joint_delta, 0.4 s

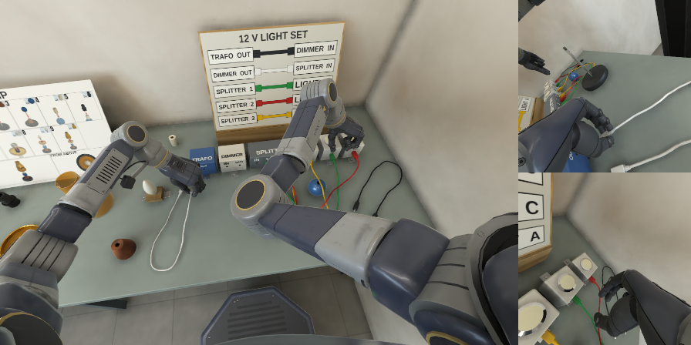R joints -36 60 74 73 -90 -77 51, 528 -325 128, -14 -2 -99, 14 -99 0, 27, tips 15 26 124, 23 68 125, 6 68 125, -10 41 66, -22 39 60. L joints 38 50 -70 64 83 -87 -91, 479 147 52, 0 1 -100, 32 95 1, 6, tips 15 -34 125, 23 -54 125, 6 -56 126, -10 -40 61, -21 -39 55. Torso joints 620. Base. Camera 106 -10 688, 54 -8 -84, -14 -99 0

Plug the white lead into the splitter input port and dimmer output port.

R316461534616589567344501t500500500i500500500m500499500r500500500l500500500 L676470512706465483714494t501482494i499507497m500509497r500499497l500500498 B500500500
